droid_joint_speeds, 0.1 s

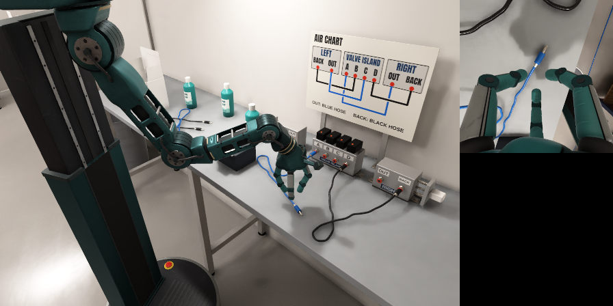R joints -22 19 90 6 -69 160, 529 177 921, 8 -9 -99, -77 -64 -1, 36, tips 0 -26 152, 23 13 152, -23 13 153. Torso joints 772. Base. Camera 670 -574 1575, -35 76 -55, 92 38 -7

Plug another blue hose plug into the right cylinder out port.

[0.05, 0.01, -0.03, 0.04, 0.01, -0.05, 0.76, 0.000, 0.000, 0.000, 0.000, 0.000, 0.000, 0.000, 0.000, 0.000, 0.000, 0.000, 0.000, 0.00]
